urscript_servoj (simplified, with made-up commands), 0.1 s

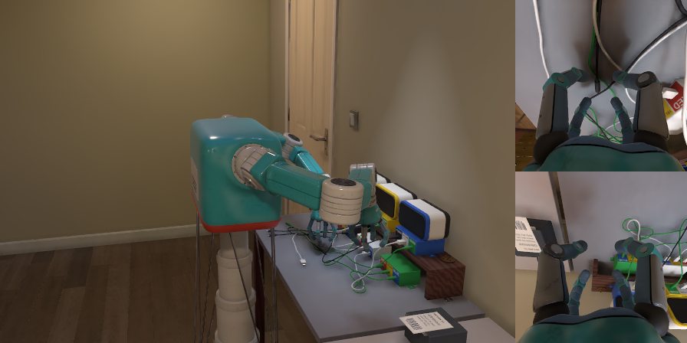R joints 43 84 -45 135 78 -81 11, 349 -331 215, 16 2 -99, 62 78 12, 55, tips 0 -34 123, 34 0 123, 0 34 123, -34 0 123. L joints 64 36 -86 107 65 -69 -40, 361 90 53, 2 -11 -99, 61 79 -8, 48, tips 0 31 123, 31 0 123, 0 -31 123, -31 0 123. Torso joints 508. Base. Camera -276 -1568 816, 22 94 -27, 97 -23 -1
right: servoj([0.7496, 1.4588, -0.7915, 2.3561, 1.3658, -1.4170, 0.1854])
right: rq_move(143)
right: set_thumb([0.000, -0.034, 0.123])
right: set_index([0.034, 0.000, 0.123])
right: set_middle([0.000, 0.034, 0.123])
right: set_ring([-0.034, 0.000, 0.123])
left: servoj([1.1214, 0.6286, -1.5051, 1.8666, 1.1339, -1.1978, -0.7013])
left: rq_move(157)
left: set_thumb([0.000, 0.031, 0.123])
left: set_index([0.031, 0.000, 0.123])
left: set_middle([0.000, -0.031, 0.123])
left: set_ring([-0.031, 0.000, 0.123])
set_torso([0.508])
set_base([0.000, 0.000, 0.0000])

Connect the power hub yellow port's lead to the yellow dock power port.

right: set_thumb([0.000, -0.035, 0.123])
right: set_middle([0.000, 0.035, 0.123])
left: servoj([1.1055, 0.6064, -1.5181, 1.8458, 1.1142, -1.1951, -0.6871])
left: rq_move(166)
left: set_thumb([0.000, 0.028, 0.123])
left: set_index([0.027, 0.000, 0.123])
left: set_middle([0.000, -0.027, 0.123])
left: set_ring([-0.027, 0.000, 0.123])
set_base([0.000, 0.000, -0.0001])
